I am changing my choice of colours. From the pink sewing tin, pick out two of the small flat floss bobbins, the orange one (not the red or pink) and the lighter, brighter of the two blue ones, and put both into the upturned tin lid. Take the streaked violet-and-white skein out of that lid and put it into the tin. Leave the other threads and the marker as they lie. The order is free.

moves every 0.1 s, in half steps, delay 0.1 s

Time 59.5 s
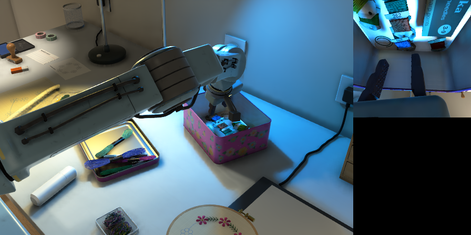C536 R522664483490594532420512441041e493588398

R498532506498498499500
R498528503
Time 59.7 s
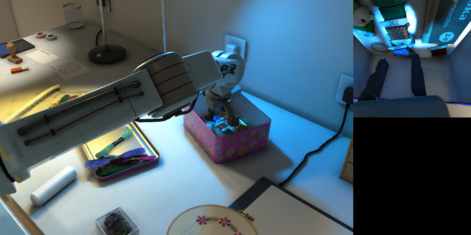C536 R522667484490594532420512441041e492591399

R498522503500500500500
hold
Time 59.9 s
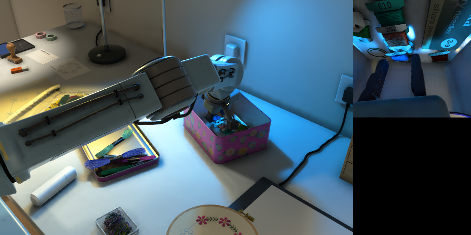C536 R522670484490594532421512440041e492592400

hold
R500500500500500500479
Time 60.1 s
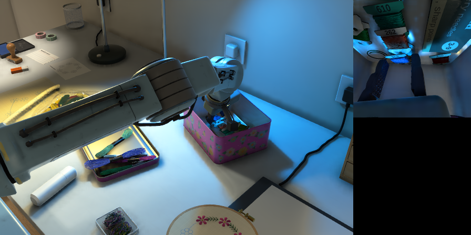C536 R522670484490594532420512441041e492593400

hold
hold
hold
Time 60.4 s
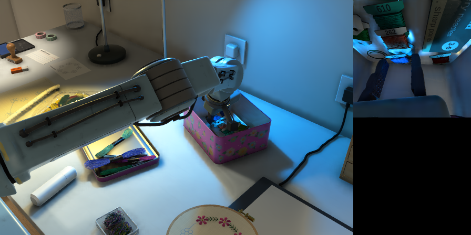C536 R522670484490594532420512441041e492593400

hold
hold
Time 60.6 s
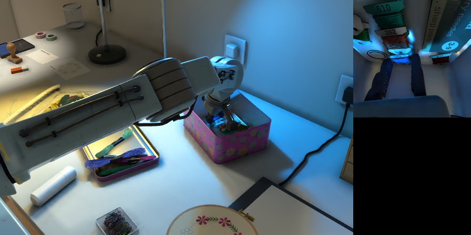C536 R522670484490594532420512441031e492593400

hold
hold
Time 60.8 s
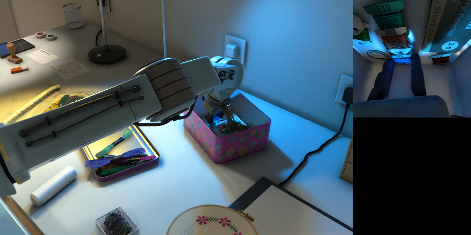C536 R522670484490594532420512441030e492593400

R500498500
R501486498
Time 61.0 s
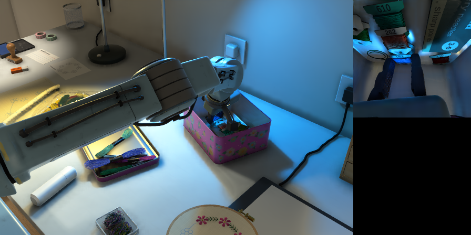C536 R522670484490594532420512441030e492593400

R501470496
R503460492
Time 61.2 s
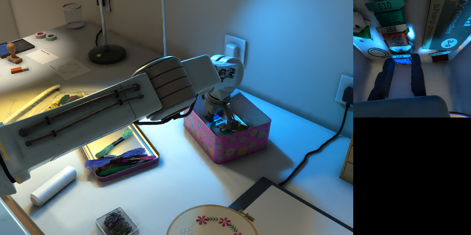C536 R522667484490594532420512441030e492590399

R503460492
R501476496
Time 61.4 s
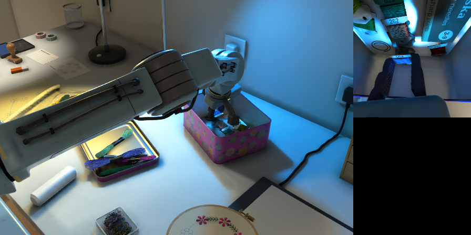C536 R522662483490594532420512441030e492586398

hold
R500500500
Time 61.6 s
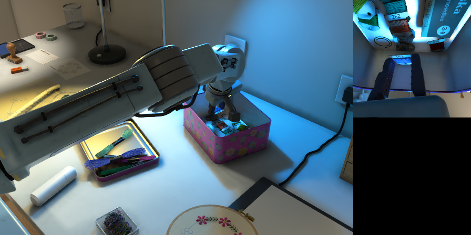C536 R522661483490594532420512441030e492586397

hold
R500496500
R499472494500498493500
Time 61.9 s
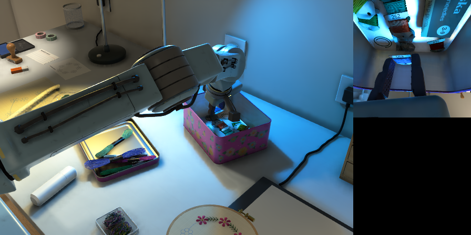C536 R522661483490594532420512441030e492585397

R495446486501496486500
R484434478504494478500e503410462
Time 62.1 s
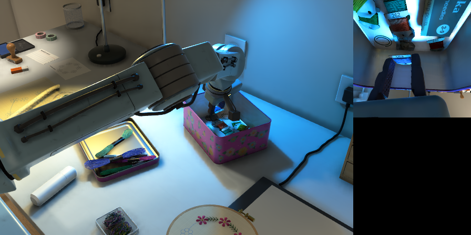C536 R522657482493594532421515440030e493578395

R469440474503492472500e494400461
R454452471503490470500e476392472
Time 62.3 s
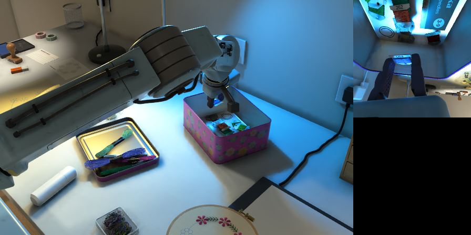C536 R520650479501594534425523438030e492567390

R440472467501490468500
R429490465501490468500
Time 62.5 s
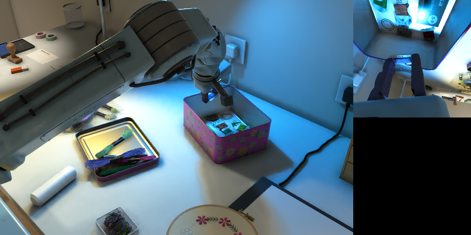C536 R514646476511593535430532436030e488555389

R418502463498486473500
R407512461493484482500
